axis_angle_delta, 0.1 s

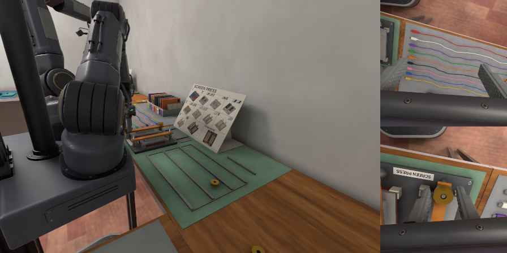R 313 205 67, 0 0 -100, -9 100 0, 38. L 321 482 365, 0 0 -100, 0 100 0, 110. Base. Camera -60 -624 408, 66 66 -35, 72 -69 4

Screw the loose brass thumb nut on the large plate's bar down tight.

right position: 0.0 0.0 -0.1; rotation: 0.00 0.00 1.00 29.0
left position: 0.0 0.0 0.0; rotation: 0.84 -0.54 -0.01 0.1
